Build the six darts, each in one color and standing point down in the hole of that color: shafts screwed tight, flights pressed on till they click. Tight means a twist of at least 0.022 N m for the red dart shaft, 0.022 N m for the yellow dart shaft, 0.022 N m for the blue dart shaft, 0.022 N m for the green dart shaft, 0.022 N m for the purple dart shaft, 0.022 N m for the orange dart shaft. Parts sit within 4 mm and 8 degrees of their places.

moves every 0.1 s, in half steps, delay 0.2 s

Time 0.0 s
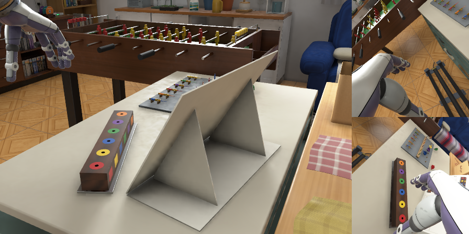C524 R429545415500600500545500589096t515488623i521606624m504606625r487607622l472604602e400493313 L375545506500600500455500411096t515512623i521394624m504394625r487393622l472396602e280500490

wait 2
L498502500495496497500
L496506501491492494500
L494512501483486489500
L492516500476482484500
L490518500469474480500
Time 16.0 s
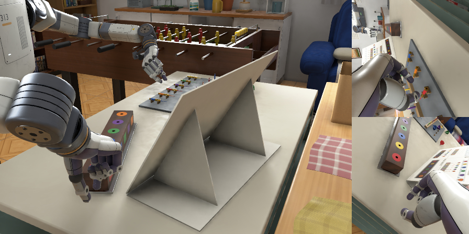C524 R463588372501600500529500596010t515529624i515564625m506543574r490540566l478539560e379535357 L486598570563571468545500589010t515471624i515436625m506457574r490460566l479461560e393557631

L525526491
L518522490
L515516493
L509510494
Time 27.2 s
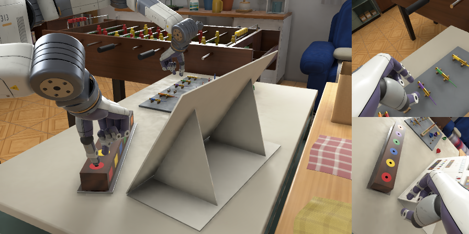C524 R464579387500600500529500596010t515529624i515564625m506543574r490540566l478539560e380534357 L501592577523595521572498431011t515471624i515435626m506457574r491460566l479461559e446516589

L510508539507538493500e476498542
L510508537507538493500e472512551
L508508537505538493500e467518556
L508508539502538491500e460522561
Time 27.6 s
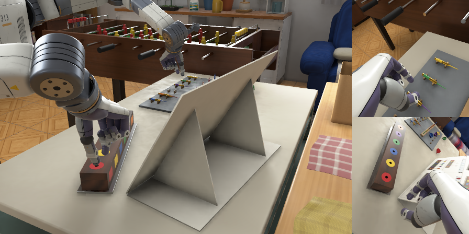C524 R464579387501600500529500596010t515529624i515564625m506543574r490540566l478539560e380534357 L503594585533593518550499413011t515471624i515435626m506457574r491460566l479461559e441515596

L510508539500538490500e453532567
L510508539500536490500e450532563
L510508539500536490500
L510508539500538490500
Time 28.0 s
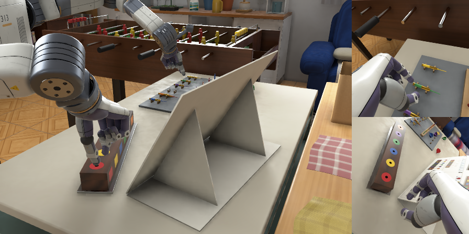C524 R465579387501600500529499596010t515529624i515564625m506543574r490540566l478539560e380534357 L506596592542590509524499403011t515471624i515435626m506457574r491460566l479461559e433519609

L510506537500536490500
L503506526501524494500
hold
hold
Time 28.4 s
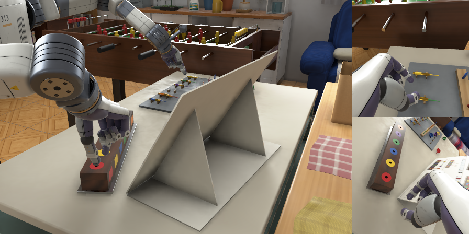C524 R465579387501600500529500596010t515529624i515564625m506543574r490540566l478539560e380534357 L508597600549587497498498400011t515471624i515435626m506457574r491460566l479461559e423523619

hold
hold
L505504515499514496500
L508508531498530492500
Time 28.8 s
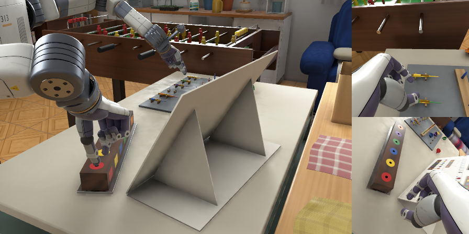C524 R465579387500600500529500596010t515529624i515564625m506543574r490540566l478539560e380534357 L508597601550587496494498400011t515471624i515435626m506457574r491460566l479461559e421523621

L509510543498538490500e438526544
L509508543498538490500e439528539
L510506539500534490500e447522531
L508504531500530492500e461510520
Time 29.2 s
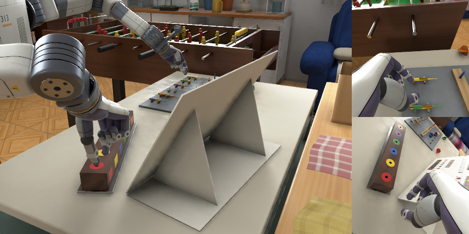C524 R465579387501600500529500596010t515529624i515564625m506543574r490540566l478539560e380534357 L510598605552584486477498403011t515471624i515435626m506457574r491460566l479461559e414525626

L507504523501522494500e474508514
L503504516499514496500e480512510
Le491504504
L501500504500502498500
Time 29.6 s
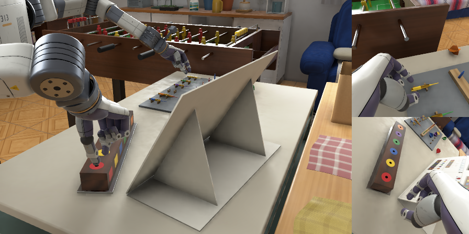C524 R464579387500600500529500596010t515529624i515564625m506543574r490540566l478539560e380534357 L512600612552582475457500410011t515471624i515435626m506457574r491460566l479461559e406528631

hold
L500500500
hold
L504506499
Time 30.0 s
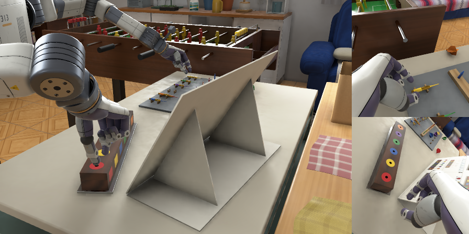C524 R464579387500600500529500596010t515529624i515564625m506543574r490540566l478539560e380534357 L512600612553581473454500411011t515471624i515435626m506457574r491460566l479461559e405529631

L509512496
L515520493
L517524492
L515524493
L511518496
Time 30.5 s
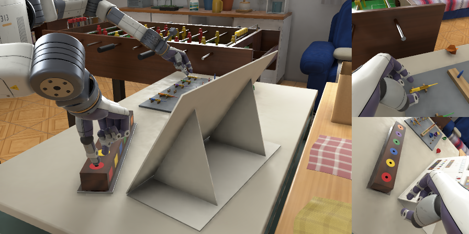C524 R464579387500600500529500596010t515529624i515564625m506543574r490540566l478539560e380534357 L514602612553581473455500411011t515471624i515435626m506457574r491460566l479461559e407530630

L507512496
L504506499
hold
L500502500
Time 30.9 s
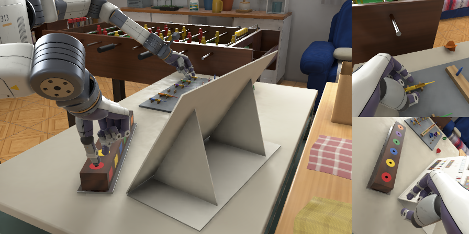C524 R465579387500600500529500596010t515529624i515564625m506543574r490540566l478539560e380534357 L516606611553581473455500411011t515471624i515435626m506457574r491460566l479461559e411531628

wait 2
Lt500495500i501507499
hold
Li501506500
Lt500496500i500504500
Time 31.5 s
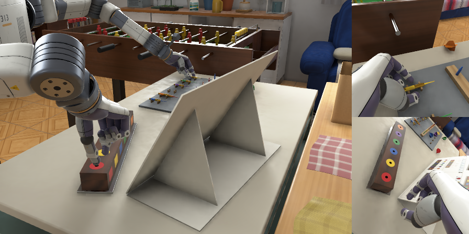C524 R465579387500600500529500596010t515529624i515564625m506543574r490540566l478539560e380534357 L516606611553581474455500411010t515471624i515436626m506457574r491460566l479461559e411531628

Li500503500
Lt500497500i500505500
Lt500496500
Lt500499500
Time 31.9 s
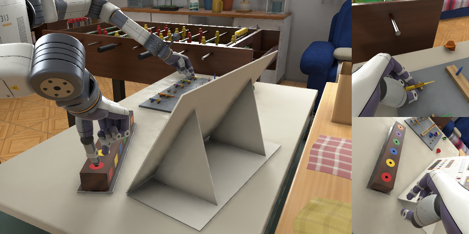C524 R464579387500600500529500596010t515529624i515564625m506543574r490540566l478539560e380534357 L516606611553581474455500411001t515465624i516443626m506457574r491460566l479461559e411531628

Lt501496499i501504498m500500499r499500499
Lt501495498i501506497m500500497r500500497l500500497
Lt501492498i501507498l501500497
L500496500m500500497r500500497
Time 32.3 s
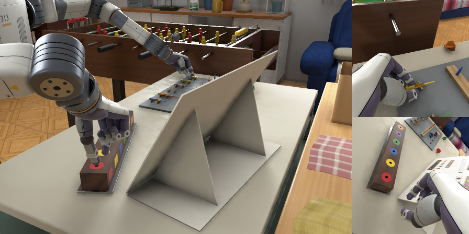C524 R464579387500600500529500596010t515529624i515564625m506543574r490540566l478539560e380534357 L516606611553581474455500411000t515465625i516445626m506457574r490460566l479461559e411531628

L500490500m500500497r500500497l501499498
L500478500t500494498m500500497l500499498
L500470500
L500468500t501494498i501507497m500500497r500499498l500499498
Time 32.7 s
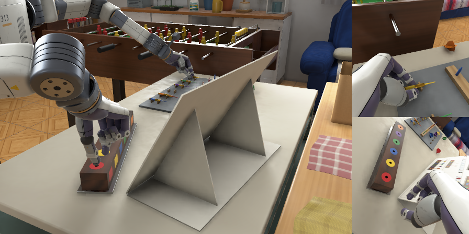C524 R465579387500600500529500596010t515529624i515564625m506543574r490540566l478539560e380534357 L516606611553581474455500411000t515463624i516445626m506456570r490460562l479461556e411531628

L500474500498502502500
L500482500
L500492500500500500500
Lt502494499i501505499
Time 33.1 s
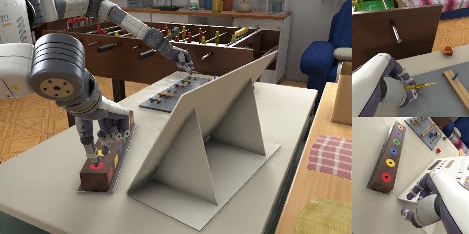C524 R464579387501600500529500596010t515529624i515564625m506543574r490540566l478539560e380534357 L516600611552581473454500411000t514464624i516446626m506456567r490459560l479459554e409529629

Lt502495499m500500501l500501501
hold
L499490496500498500500r499500501
L498476490500496502500m500500501
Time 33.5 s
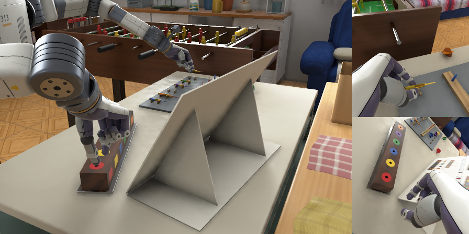C524 R465579387500600500529500596010t515529624i515564625m506543574r490540566l478539560e380534357 L516599611552581473454500411000t515464624i516445626m506456566r490459560l479459553e408529629

L496452478503494504500
L491438467504490507500
L486436452502484512500
L481446439503478514500e536464476
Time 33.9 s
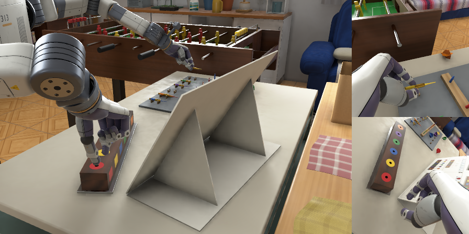C524 R465579387500600500529500596010t515529624i515564625m506543574r490540566l478539560e380534357 L516594609552582475457500410000t515464625i516445626m506456568r490459560l478460554e408527629

L478462425504472518500
L476476415504470520500
L475486407504468522500t501494498i501506498
L473490408505466524500t501493498i501507498r500500499
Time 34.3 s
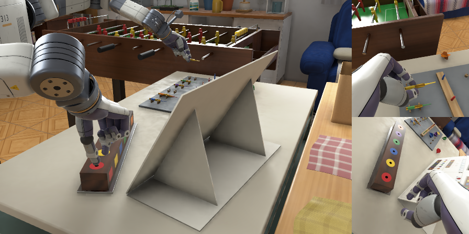C524 R464579387500600500529500596010t515529624i515564625m506543574r490540566l478539560e380534357 L512583599548586482468499405000t515464625i516445626m506456568r490459560l478460554e415521625

L473492408505466524500m500500499
L475492407504466522500l500499499
L475494409503468522500r500499499
L473496408501466522500e562480405
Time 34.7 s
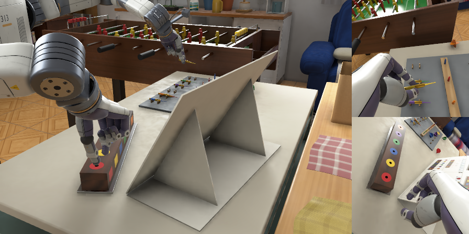C524 R465579387500600500529500596010t515529624i515564625m506543574r490540566l478539560e380534357 L506580579536593496493499400000t515464624i517445626m506456568r490459560l478460554e430516612

L473496410497466523500e552468404
L475496409496466521500e541460402
L475498409494468522500e535466401
L475500411492468522500e528482410
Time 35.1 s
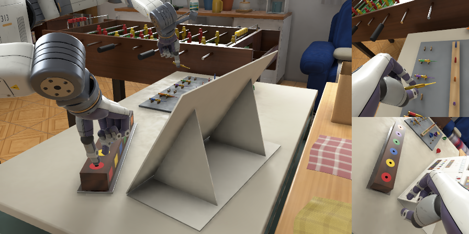C524 R465579387500600500529500596010t515529624i515564625m506543574r490540566l478539560e380534357 L500579561521598504517500401000t515464624i517445626m506456567r490458559l478459553e442512594

L474500413490466520500e523490416
L474502415492466520500e521504422
L474500413492468520500e518514429
L474500413490468520500
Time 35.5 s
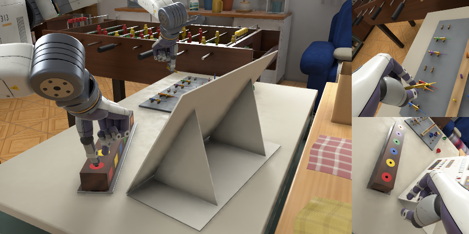C524 R464579387500600500529500596010t515529624i515564625m506543574r490540566l478539560e380534357 L494579542506600502540499408000t515464624i517445626m506456567r490458559l478459553e449507574

L474500413490468520500
L472502414490468519500
L472502414487468517500
L472500416485468515500
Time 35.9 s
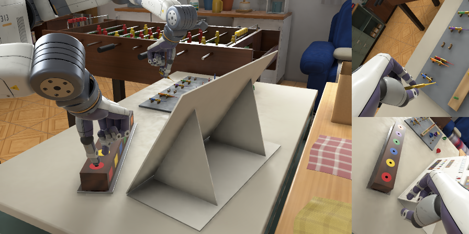C524 R464579387500600500529500596010t515529624i515564625m506543574r490540566l478539560e380534357 L488579524492600496560501420000t515464624i517445626m506456567r490458559l478459553e452512561

L472502416482468514500
L473500418482468512500
L472502416480466512500
L472502416480468512500
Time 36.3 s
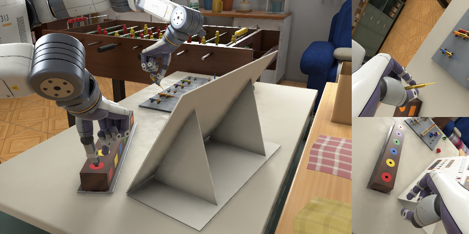C524 R465579387500600500529500596010t515529624i515564625m506543574r490540566l478539560e380534357 L482579506483597483577502436000t515464624i517445626m506456567r490458559l478459553e454518552

L470502416482468512500
L470500416482468512500
L470500416480466510500e502512498
L470502416479466508500e503520504
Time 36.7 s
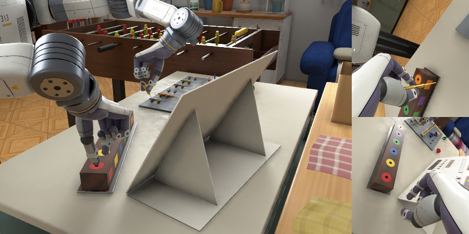C524 R465579387500600500529500596010t515529624i515564625m506543574r490540566l478539560e380534357 L476579487481592467589502455000t515464624i517445626m506456567r490458559l478459553e454523548

L471504418479468506500
L468504417478468504500
L468504417478468503500
L466504415478466501500
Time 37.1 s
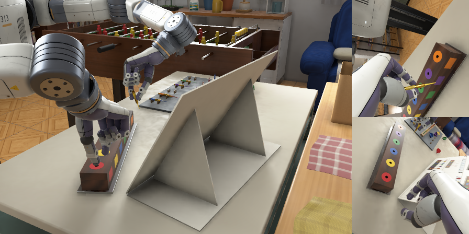C524 R464579387500600500529500596010t515529624i515564625m506543574r490540566l478539560e380534357 L470579469485585450597504477000t515464624i517445626m506456567r490458559l478459553e455527548

L466504415476466501500
L468506417476466501500
L468508415475466499500
L466510417477468499500
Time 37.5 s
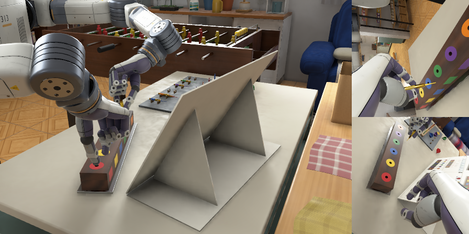C524 R465579387501600500529500596010t515529624i515564625m506543574r490540566l478539560e380534357 L465580453495578438600504497000t515464624i517445626m506456567r490458559l478459553e455531549

L468514425479470498500
L474518436481474498500
L482520453487482497500
L488516470491488498500
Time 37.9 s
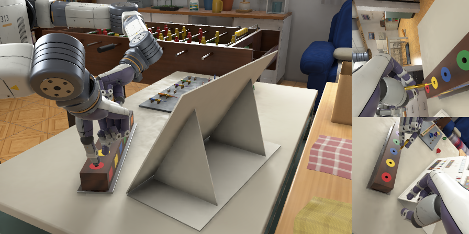C524 R465579387500600500529500596010t515529624i515564625m506543574r490540566l478539560e380534357 L459581435510568427598506519000t515464624i517445626m506456567r490458559l478459553e455536548

L493508485
L497504496498498498500
hold
hold
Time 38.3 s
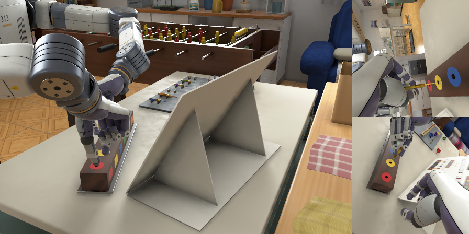C524 R465579387500600500529500596010t515529624i515564625m506543574r490540566l478539560e380534357 L455584426520562424595507531000t515464624i517445626m506456567r490458559l478459553e454540546

hold
L500502500496500501500
L502506502494500501500
L502514502492500502500
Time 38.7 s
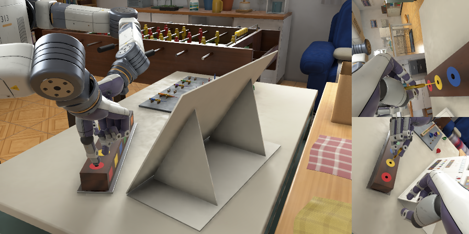C524 R465579387500600500529500596010t515529624i515564625m506543574r490540566l478539560e380534357 L455584426521561423595507531000t515464624i517445626m506456567r490458559l478459553e454540546

L502518502492500502500
L500522500t502494498
L500520500
L498514498
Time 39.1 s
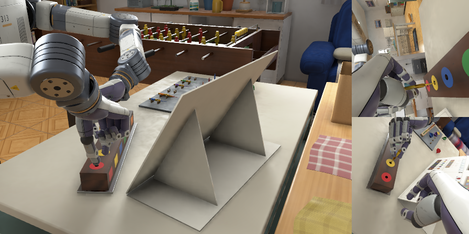C524 R465579387500600500529500596010t515529624i515564625m506543574r490540566l478539560e380534357 L456587426520557420595509531000t515464624i517445626m506456567r490458559l478459553e454545548

L498508498
L500504500
hold
L500500500
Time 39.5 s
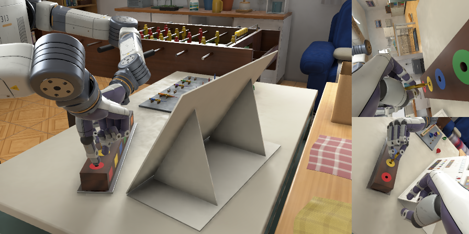C524 R464579387500600500529500596010t515529624i515564625m506543574r490540566l478539560e380534357 L456590426520557420595509531000t516464624i517446626m506456567r490458559l478459553e453548547

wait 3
L498502500
L498506500
L498508500
L500508500
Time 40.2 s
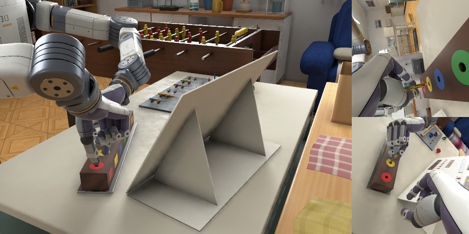C524 R465579387500600500529500596010t515529624i515564625m506543574r490540566l478539560e380534357 L455590426520557420595509530000t516464624i517446626m506456567r490458559l478459553e453548547

L500506500
hold
hold
L500500500
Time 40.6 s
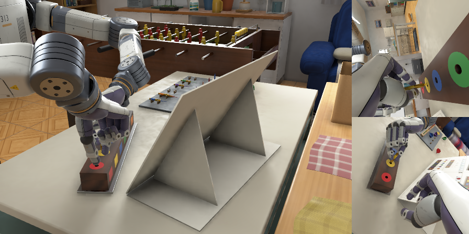C524 R464579387501600500529500596010t515529624i515564625m506543574r490540566l478539560e380534357 L455591426520557420595509530000t515464624i516445626m506456567r490458559l478459553e453549547

L500496500
L502488500
L500480500t501495499i501505498
L500476500500500498500r500500501l501501501
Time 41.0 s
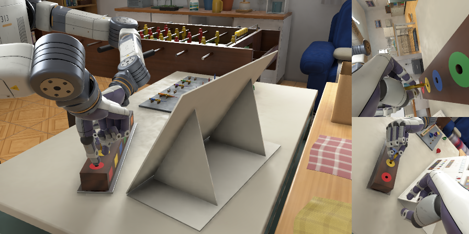C524 R465579387500600500529500596010t515529624i515564625m506543574r490540566l478539560e380534357 L455591426520557420595509531000t516464624i516445626m506456567r490458559l478459553e453548547

L500478500501500496500m500500501
L502484500i500505498r500501501
L500488500501498496500
hold
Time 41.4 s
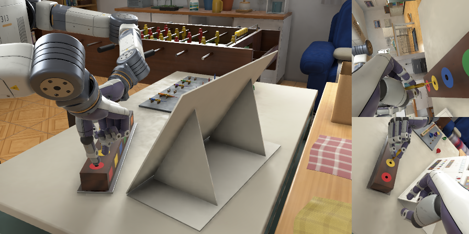C524 R464579387500600500529500596010t515529624i515564625m506543574r490540566l478539560e380534357 L456586426521557421595507531000t516464624i517445626m506456567r490458560l479460554e454545548

L500498500
hold
hold
L500502498501502496500
L500504498502502491500
